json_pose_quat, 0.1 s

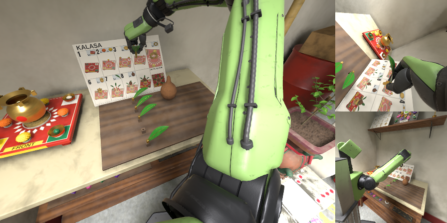R 588 -427 1016, 41 -18 -89, 53 84 7, 0, tips 15 37 124, 16 57 126, 7 45 62, -10 43 55. Base. Head -50 45. Camera 101 -64 1231, 46 -54 -71, -77 -64 0
{"arm": {"position": [0.588, -0.427, 1.016], "rotation": [0.231, 0.278, 0.932, -0.030], "gripper": 0.000, "thumb": [0.015, 0.037, 0.124], "index": [0.016, 0.057, 0.126], "middle": [0.007, 0.045, 0.062], "ring": [-0.010, 0.043, 0.055]}, "base": [0.000, 0.000, 0.000], "head": [-0.872, 0.784]}

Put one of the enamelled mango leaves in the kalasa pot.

{"arm": {"position": [0.589, -0.425, 1.016], "rotation": [0.230, 0.277, 0.932, -0.030], "thumb": [0.016, 0.046, 0.122], "index": [0.017, 0.048, 0.123], "ring": [-0.010, 0.042, 0.056]}, "base": [0.000, 0.000, 0.065]}
